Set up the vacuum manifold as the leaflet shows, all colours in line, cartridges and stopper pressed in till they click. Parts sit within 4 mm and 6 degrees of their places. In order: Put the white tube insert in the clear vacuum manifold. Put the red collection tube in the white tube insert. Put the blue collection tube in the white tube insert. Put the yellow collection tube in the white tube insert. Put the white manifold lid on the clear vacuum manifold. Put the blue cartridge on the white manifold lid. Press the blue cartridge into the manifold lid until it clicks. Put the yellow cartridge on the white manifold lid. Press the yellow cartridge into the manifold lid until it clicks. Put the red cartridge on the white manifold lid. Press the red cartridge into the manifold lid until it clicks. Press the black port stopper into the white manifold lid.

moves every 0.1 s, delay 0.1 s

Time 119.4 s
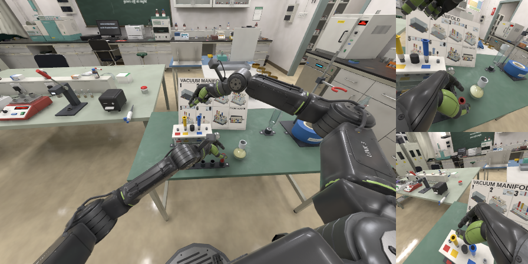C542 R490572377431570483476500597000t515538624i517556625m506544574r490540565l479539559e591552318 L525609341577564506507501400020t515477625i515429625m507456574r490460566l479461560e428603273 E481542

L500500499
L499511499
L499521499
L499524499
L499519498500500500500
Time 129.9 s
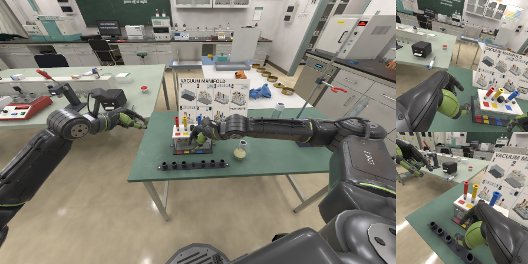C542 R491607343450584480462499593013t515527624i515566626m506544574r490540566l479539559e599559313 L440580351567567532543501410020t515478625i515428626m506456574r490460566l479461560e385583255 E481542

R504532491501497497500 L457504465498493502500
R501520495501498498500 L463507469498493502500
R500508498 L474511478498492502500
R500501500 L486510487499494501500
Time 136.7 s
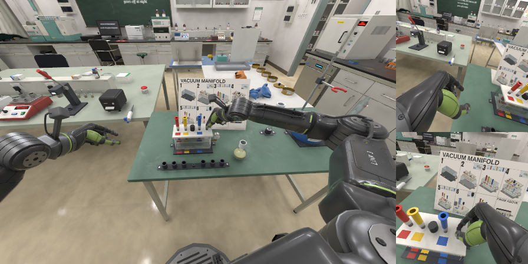C542 R509601376450586505511500599000t515534624i516555626m506544565r490542558l479541553e599558313 L421584336558571540556501417020t515478625i515428626m506456574r490460566l479461560e374582233 E481542

R500500499m500501498r500501498l500501498e499497501
R500502499
R500506499
R500508499
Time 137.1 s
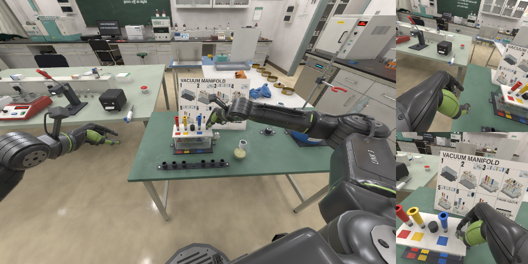C542 R509601376450586506511500599000t515535624i516555626m506545563r490543556l478542551e599557313 L421584336558571540556501417020t515478625i515428626m506456574r490460566l479461560e374582233 E481542

R500511499
R500514500
R500516499
Rt504534483i507466480
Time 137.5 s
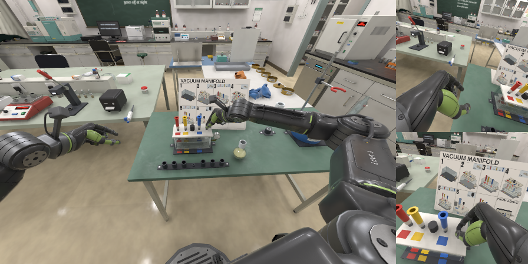C542 R509601377449586506511499599000t516535624i516555626m506545563r490543556l478542551e599558314 L421584336558571540556501417020t515478625i515428626m506456574r490460566l479461560e374582234 E481542

R500515500
hold
hold
R499511500
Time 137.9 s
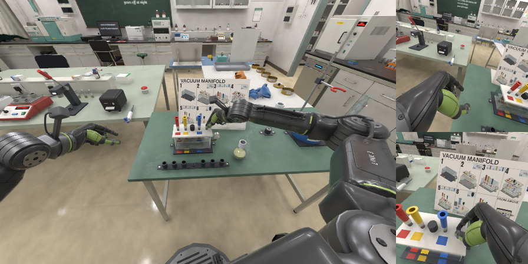C542 R509601377449586507511499599000t516534624i517554626m506545563r490543556l478542551e599558314 L421584336558571540556501417020t515478625i515428626m506456574r490460566l479461560e374582234 E481542

R499507500
R499503500
R499501499t502527489i505474487
R499500499t501510497i502491496
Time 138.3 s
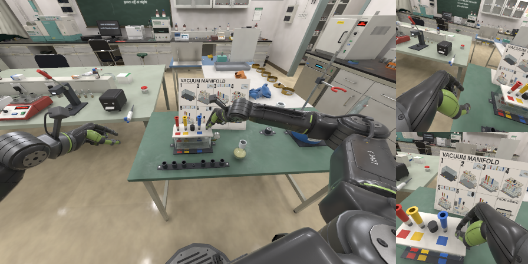C542 R509601377450586506511500599001t516534624i516554626m506545563r490543556l478542551e599558313 L421584336558571540556501417020t515478625i515428626m506456574r490460566l479461560e374582233 E481542

Rt501499500i500501500
Rt501497500i500503500
Rt501495500i499505500
Rt500493500i499510500m500498503r500498503l500498504
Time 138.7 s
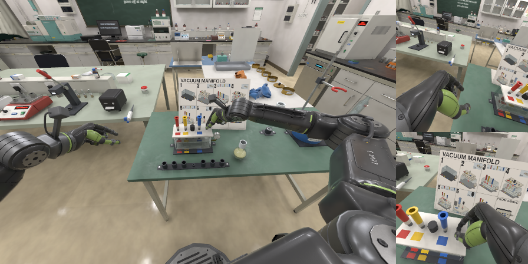C542 R509601376450586505511500599005t516531624i516557626m506545563r490543556l478542551e599558313 L421584336558571540556501417020t515478625i515428626m506456574r490460566l479461560e374582233 E481542

Rt499495500m500499503l500499503
Rt499500500i499505500m500499507r500498507l501498506
Rm500500504r500500504l500499503
Rr500499503l500500503
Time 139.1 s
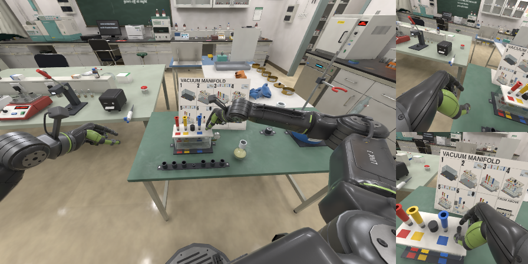C542 R509601376450586505511500599013t515527624i515566626m506544568r490541561l479540555e599558313 L421584336558571540556501417020t515478625i515428626m506456574r490460566l479461560e374582233 E481542

Rm500499504r500500502l500500502
hold
Rr500500502
R500497499m500501502r500500502l500500501
R500488499
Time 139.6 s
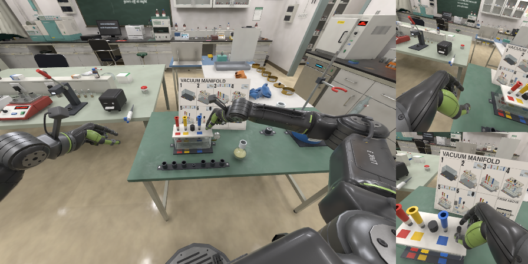C542 R509601376450586505511500599011t515528624i515566626m507542572r490541564l478540558e599558313 L421584336558571540556501417020t515478625i515428626m506456574r490460566l479461560e374582233 E481542

R501477498501500501500t500494500i500505500
R508470494501501503500t500488500i500511500l501500501
R516468489501502506500
R525470483501502507500
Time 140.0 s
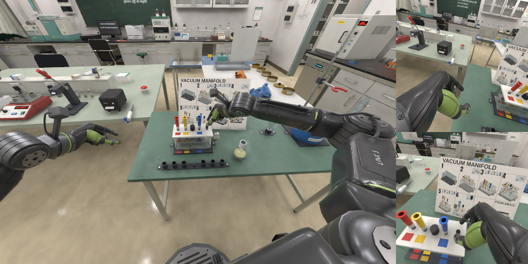C542 R510593375448585506512500599018t515523625i515570626m507543574r490541565l478540559e601556311 L421584336558571540556501417020t515478625i515428626m506456574r490460566l479461560e375582232 E481542

R532473479501502507500
R536477476501502507500
R537482474501502507500
R536488474501502507500
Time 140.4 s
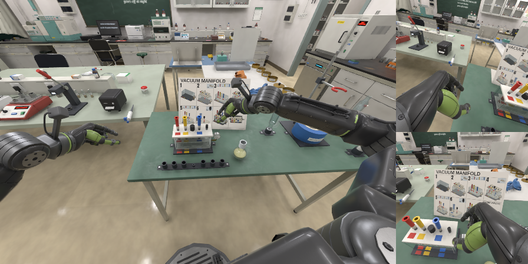C542 R523582368440580510515499599029t515517624i515577626m507543574r490541566l479540560e613553298 L421584336558571540556501417020t515478625i515428626m506456574r490460566l479461560e374582233 E481542

R533494477500502507500
R524501483500502507500
R515506489501502506500
R506506494
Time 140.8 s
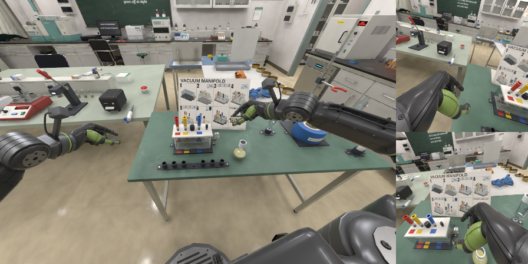C542 R536579359432573513519500598029t515516624i515577626m507543574r490541566l479540560e623552280 L420584336558571540556501417020t515478625i515428626m506456574r490460566l479461560e374582233 E481542

R501502498500500501500
hold
hold
R500499499
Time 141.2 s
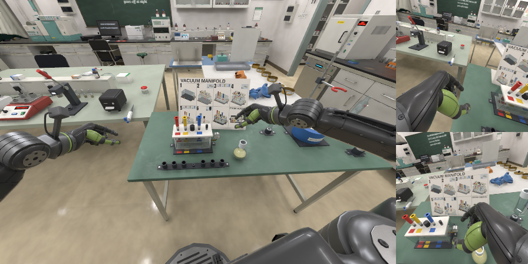C542 R538581358430571514519500598029t515516624i515577626m507543574r490541566l479540560e625552276 L421584336558571540556501417020t515478625i515428626m506456574r490460566l479461560e374582233 E481542

hold
hold
hold
hold
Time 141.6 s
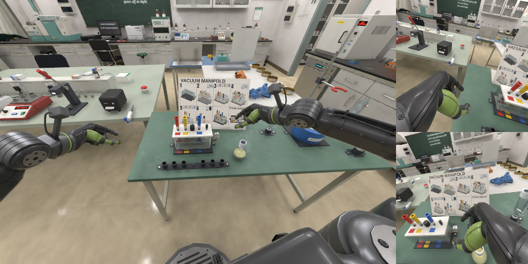C542 R538581358431571513519500598029t515516624i515577626m507543574r490541566l479540560e625552276 L421584336558571540556501417020t515478625i515428626m506456574r490460566l479461560e374582233 E481542

hold
hold
hold
hold
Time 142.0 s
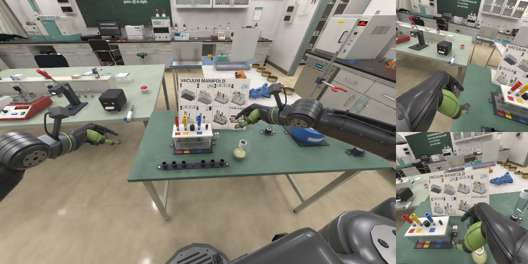C542 R538581358431571513519500598029t515516624i515577626m507543574r490541566l479540560e625552276 L421584336558571540556501417020t515478625i515428626m506456574r490460566l479461560e374582233 E481542

done
